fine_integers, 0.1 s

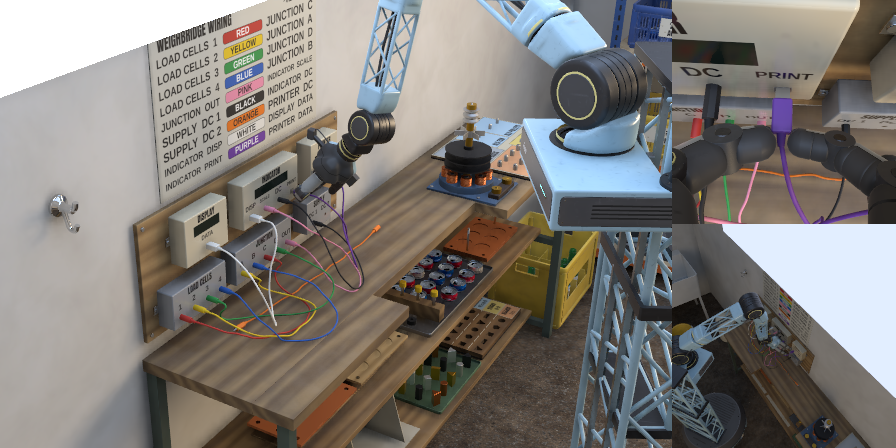R 630 -411 1024, 56 -34 -76, -51 -86 1, 8, tips 0 -18 159, 30 94 176, 0 13 162, -30 94 176. Base. Camera 536 1766 2041, 1 -89 -45, -100 -1 1
62968,-41068,102441,26834,-7376,9868,764,0,-1819,15891,3034,9438,17616,0,1276,16161,-3034,9431,17602,0,0,0

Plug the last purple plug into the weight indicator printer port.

63378,-41275,102425,26830,-7380,9877,0,0,-519,15191,3034,9449,17607,0,-724,14961,-3034,9442,17594,5,0,2
